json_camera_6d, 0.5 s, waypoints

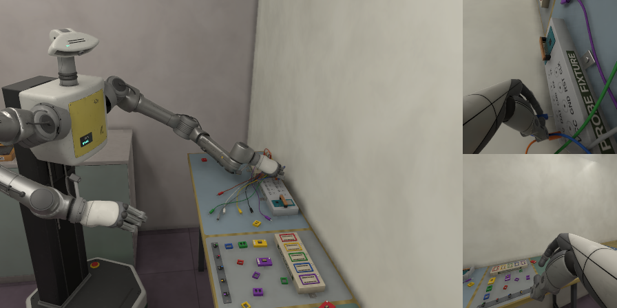R -254 184 1037, 53 43 73, 83 -11 -54, 8, tips 17 33 122, 19 68 124, 7 46 80, -11 44 71. L 224 105 1760, 56 35 75, -72 -26 65, 0, tips 18 -40 122, 20 -60 124, 7 -49 67, -11 -47 59. Base. Camera 901, 5 -90 -42
{"right": {"position": [-0.254, 0.184, 1.037], "rotation": [0.152, -0.894, 0.420, 0.833, -0.113, -0.542], "gripper": 0.008, "thumb": [0.017, 0.033, 0.122], "index": [0.019, 0.068, 0.124], "middle": [0.007, 0.046, 0.080], "ring": [-0.011, 0.044, 0.071]}, "left": {"position": [0.224, 0.105, 1.760], "rotation": [-0.423, 0.899, -0.111, -0.716, -0.257, 0.649], "gripper": 0.000, "thumb": [0.018, -0.040, 0.122], "index": [0.020, -0.060, 0.124], "middle": [0.007, -0.049, 0.067], "ring": [-0.011, -0.047, 0.059]}, "base": [0.000, 0.000, 0.000]}

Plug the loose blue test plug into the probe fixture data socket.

{"right": {"position": [-0.254, 0.184, 1.037], "rotation": [0.152, -0.894, 0.421, 0.833, -0.113, -0.542], "gripper": 0.008, "thumb": [0.017, 0.033, 0.123], "index": [0.019, 0.068, 0.124], "middle": [0.007, 0.047, 0.080], "ring": [-0.011, 0.044, 0.071]}, "left": {"position": [0.223, 0.109, 1.766], "rotation": [-0.442, 0.892, -0.095, -0.674, -0.260, 0.692], "gripper": 0.000, "thumb": [0.019, -0.050, 0.118], "index": [0.021, -0.051, 0.119], "middle": [0.007, -0.049, 0.067], "ring": [-0.011, -0.047, 0.060]}, "base": [0.000, 0.000, 0.000]}
